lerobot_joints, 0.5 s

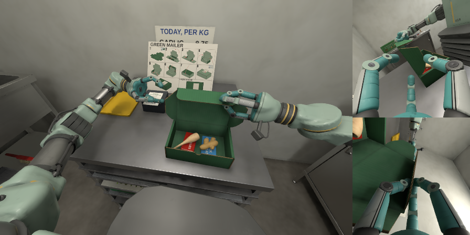R joints 85 59 -86 119 -20 16 108, 492 -65 1058, 30 95 -4, 15 0 99, 0, tips 0 -7 145, 6 5 147, -2 7 145. L joints 67 37 -49 55 -72 126 150, 530 179 1023, -34 -94 2, -94 34 6, 60, tips 0 38 146, 33 -19 147, -33 -19 147. Torso joints 259. Base. Head 11 41. Camera 107 17 1302, 73 15 -66, 20 -98 0
{"right_j1.pos": 85.3, "right_j2.pos": 59.3, "right_j3.pos": -86.4, "right_j4.pos": 119.0, "right_j5.pos": -20.2, "right_j6.pos": 15.5, "right_j7.pos": 108.2, "right_grip.pos": 0, "right_thumb_x.pos": 0.0, "right_thumb_y.pos": -7.0, "right_thumb_z.pos": 144.9, "right_index_x.pos": 6.2, "right_index_y.pos": 4.6, "right_index_z.pos": 146.7, "right_middle_x.pos": -2.3, "right_middle_y.pos": 7.1, "right_middle_z.pos": 144.8, "left_j1.pos": 67.4, "left_j2.pos": 36.7, "left_j3.pos": -48.6, "left_j4.pos": 55.1, "left_j5.pos": -71.7, "left_j6.pos": 125.7, "left_j7.pos": 149.8, "left_grip.pos": 42, "left_thumb_x.pos": 0.0, "left_thumb_y.pos": 38.4, "left_thumb_z.pos": 146.2, "left_index_x.pos": 32.7, "left_index_y.pos": -19.0, "left_index_z.pos": 146.5, "left_middle_x.pos": -32.7, "left_middle_y.pos": -19.0, "left_middle_z.pos": 146.6, "t1.pos": 258.7, "forward.pos": 0.0, "left.pos": 0.0, "turn_left.pos": 0.0, "pan.pos": 11.4, "tilt.pos": 41.4}

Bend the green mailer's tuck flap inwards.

{"right_j1.pos": 101.8, "right_j2.pos": 58.4, "right_j3.pos": -100.1, "right_j4.pos": 117.4, "right_j5.pos": -16.8, "right_j6.pos": 18.9, "right_j7.pos": 124.9, "right_grip.pos": 2, "right_thumb_x.pos": 0.0, "right_thumb_y.pos": -10.8, "right_thumb_z.pos": 144.5, "right_index_x.pos": 8.5, "right_index_y.pos": 6.1, "right_index_z.pos": 146.4, "right_middle_x.pos": -4.5, "right_middle_y.pos": 8.5, "right_middle_z.pos": 145.0, "left_j1.pos": 67.4, "left_j2.pos": 36.7, "left_j3.pos": -48.6, "left_j4.pos": 55.2, "left_j5.pos": -71.7, "left_j6.pos": 125.7, "left_j7.pos": 149.8, "left_grip.pos": 42, "left_thumb_x.pos": 0.0, "left_thumb_y.pos": 38.3, "left_thumb_z.pos": 146.2, "left_index_x.pos": 32.8, "left_index_y.pos": -19.5, "left_index_z.pos": 146.4, "left_middle_x.pos": -32.7, "left_middle_y.pos": -19.2, "left_middle_z.pos": 146.5, "t1.pos": 258.6, "forward.pos": -0.1, "left.pos": 0.2, "turn_left.pos": 0.0, "pan.pos": 11.4, "tilt.pos": 41.4}
